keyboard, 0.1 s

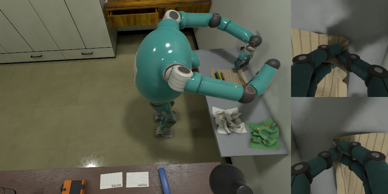R 673 952 635, -1 100 -1, -100 -1 -2, 0, tips 0 -9 145, 12 5 147, -12 4 147. L 658 958 842, 0 100 -1, 100 0 3, 0, tips 0 7 146, 12 -5 146, -12 -3 147. Base. Camera 1840, -4 85 53, 100 5 0

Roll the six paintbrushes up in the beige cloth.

R> d2 f5 L> d2 f4
